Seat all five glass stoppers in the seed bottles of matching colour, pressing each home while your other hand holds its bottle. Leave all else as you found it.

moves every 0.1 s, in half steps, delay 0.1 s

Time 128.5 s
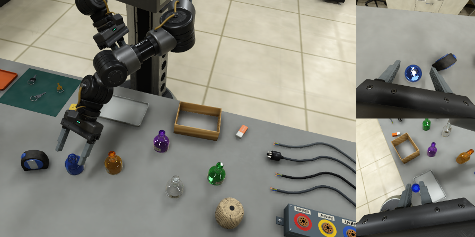C548 R471654445550582473453500412021e386606497 L434686368465573442414500552078e509617440

L498558501
L500550500
L500534500
L500518503
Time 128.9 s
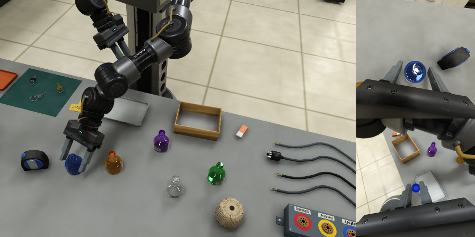C548 R471654445550582473453500412021e386606497 L433696367465573442414500552066e507624441

L500506503
hold
L500498500500500500460
L500498500500500500460
L500498500500500500460
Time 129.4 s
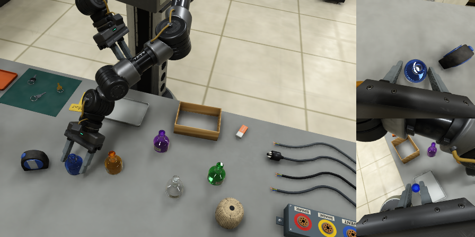C548 R471654445550582473453500412021e386606497 L433698368465573442414500552066e507625441

hold
L500500500500500500490
L500500500500500500490
L498500501500500500490
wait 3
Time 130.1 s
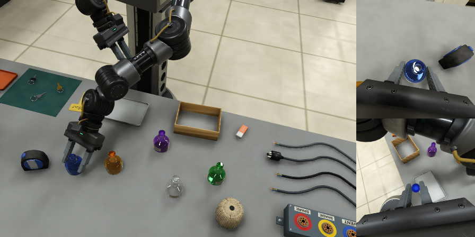C548 R471654445550582473453500412021e386606497 L433698368465573442414500552054e507625441

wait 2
L500484500
L504466505500504500500
L516448523502510499500
L533446545503516498500
L547450565503520498500
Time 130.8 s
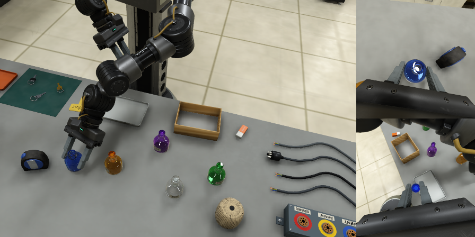C548 R470654445550582473453500412021e386606497 L434692370463574443416500554054e511621440

R501500502 L558462579503522498500e607464504
L562474586503524498500e607470511
L563482587503524500500e606480520
L562486589503524500500e602486525
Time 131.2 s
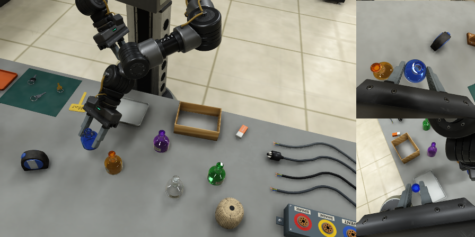C548 R471655445550582473453500412021e386606497 L446684385457575450425501566054e532614441

L564488592502526499500
L565488589502526499500
L565490589503526500500
L564488592503526500500
